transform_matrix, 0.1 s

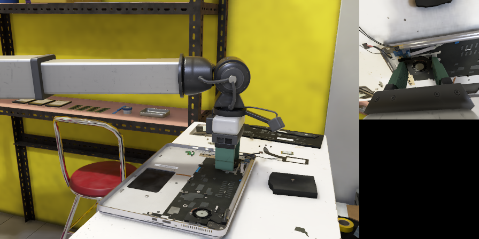R 389 941 22, 0 0 -100, 78 -63 0, 56. Camera 1028 590 324, -90 33 -28, 35 94 1
matrix: 0.627 0.779 0.000 0.389 0.779 -0.627 0.003 0.941 0.002 -0.002 -1.000 0.022; gripper: 0.056

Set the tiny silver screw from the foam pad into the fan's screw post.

matrix: 0.627 0.779 0.000 0.389 0.779 -0.627 0.003 0.941 0.002 -0.002 -1.000 0.026; gripper: 0.066
